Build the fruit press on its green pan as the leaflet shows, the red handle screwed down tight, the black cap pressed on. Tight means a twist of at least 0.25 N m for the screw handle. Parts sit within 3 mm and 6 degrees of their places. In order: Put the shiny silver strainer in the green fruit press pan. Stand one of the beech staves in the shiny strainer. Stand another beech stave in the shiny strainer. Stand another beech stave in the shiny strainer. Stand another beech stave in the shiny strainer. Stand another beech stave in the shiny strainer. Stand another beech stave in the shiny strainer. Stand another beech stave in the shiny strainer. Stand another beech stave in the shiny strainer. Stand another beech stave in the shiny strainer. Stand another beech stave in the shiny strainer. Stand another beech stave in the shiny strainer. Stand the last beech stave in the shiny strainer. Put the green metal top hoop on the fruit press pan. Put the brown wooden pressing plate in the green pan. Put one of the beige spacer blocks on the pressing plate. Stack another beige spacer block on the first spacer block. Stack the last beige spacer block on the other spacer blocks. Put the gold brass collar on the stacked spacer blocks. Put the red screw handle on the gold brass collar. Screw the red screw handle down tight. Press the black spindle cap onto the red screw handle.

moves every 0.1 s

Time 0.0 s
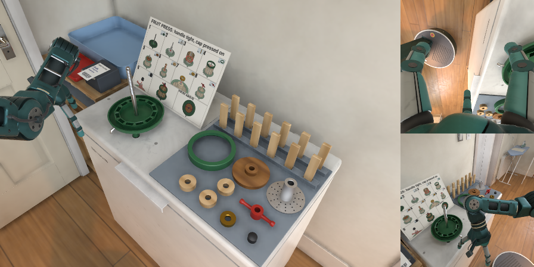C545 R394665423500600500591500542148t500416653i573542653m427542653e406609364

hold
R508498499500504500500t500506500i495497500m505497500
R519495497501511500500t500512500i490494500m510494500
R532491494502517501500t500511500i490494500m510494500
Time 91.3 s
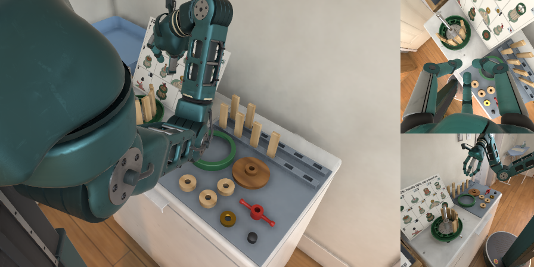C545 R485611424481589542590532472024t500480652i517510653m482510653e495619360

B500500417
B500500415
B500500414
B500500415
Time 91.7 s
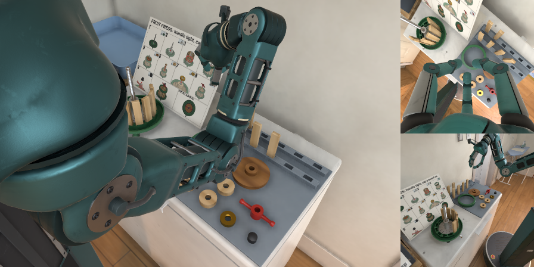C545 R516611412492589545581532450024t500480652i517510653m482510653e510619348

B500500416
B500500418
B500500420
B500500424
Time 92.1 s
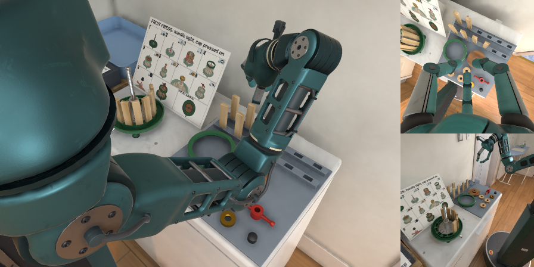C545 R542611394503589546566532433024t500480652i517510653m482510653e521619333

B500500429
B500500433
B500500439
B500500446
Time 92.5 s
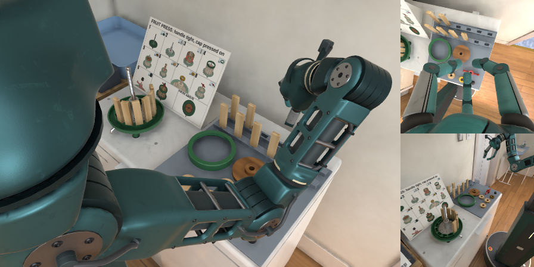C545 R559611375512589544552532421024t500480652i517510653m482510653e527619318

B500500452
R499500501 B500500460
B500500467
B500500476
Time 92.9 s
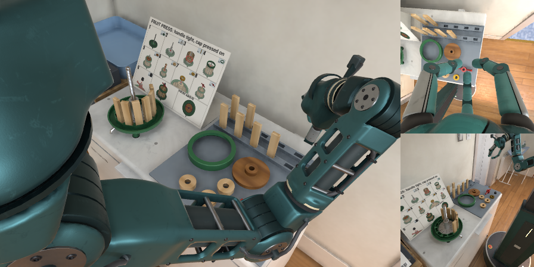C545 R567611363517589543543532416024t500480652i517510653m482510653e529619309

B500500484
R500500501 B500500492
B495500498
B483500500
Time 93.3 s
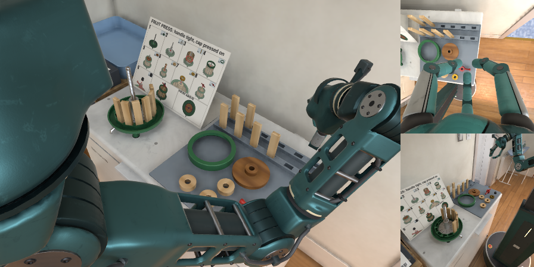C545 R568611361517589542541533415024t500480652i517510653m482510653e529619307

B468500501
B455500501
B446500501
B441500501
